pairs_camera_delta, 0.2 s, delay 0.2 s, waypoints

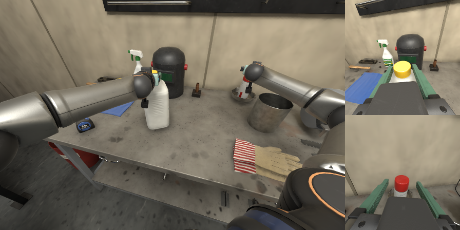R 421 -235 679, 48 -33 81, 87 32 -38, 79. L -88 -175 564, 1 -43 90, 100 1 -1, 55. Camera 1390, 0 -76 -64

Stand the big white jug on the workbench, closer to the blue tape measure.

R: position x=+0 y=+0 z=+0 | L: position x=+0 y=+0 z=+0 rotation rx=-0.2 ry=-0.1 rz=-0.2 grip=-40
